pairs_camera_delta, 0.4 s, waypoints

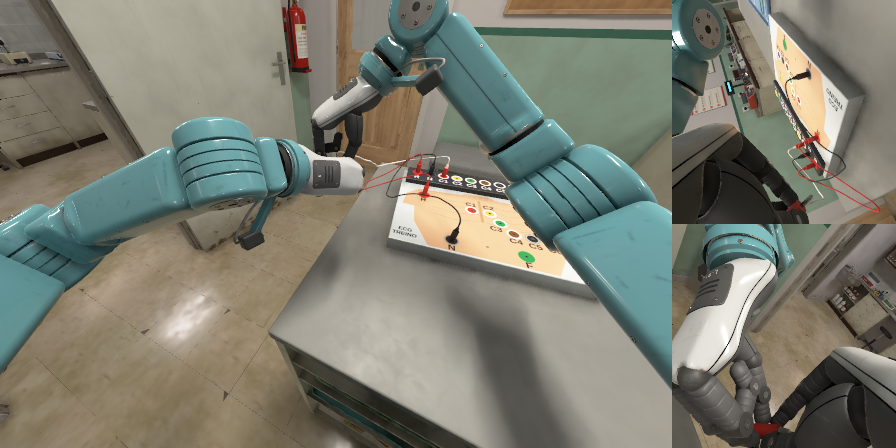R 0 -102 401, 0 74 67, -100 0 0, 0, tips 15 36 124, 16 58 125, 6 44 68. L 1 -80 399, 0 -23 97, -100 0 0, 1, tips 16 -35 124, 16 -56 126, 7 -45 63. Base. Head 0 43. Camera 389, 0 -73 -68

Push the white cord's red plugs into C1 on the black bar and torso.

R: position x=+1 y=-1 z=-1 thumb thumb_x=+1 thumb_y=+15 thumb_z=-5 index index_x=+3 index_y=-14 index_z=-6 middle middle_x=+0 middle_y=+0 middle_z=-5 | L: position x=+0 y=+0 z=+0 rotation rx=-0.1 ry=+0.1 rz=+0.3 grip=+1 thumb thumb_x=+0 thumb_y=+1 thumb_z=+0 index index_x=+0 index_y=-1 index_z=+0 middle middle_x=+0 middle_y=+0 middle_z=+0 | base forward=+0 left=+0 turn_left=+0.0 | head pan=+0.1 tilt=-0.1
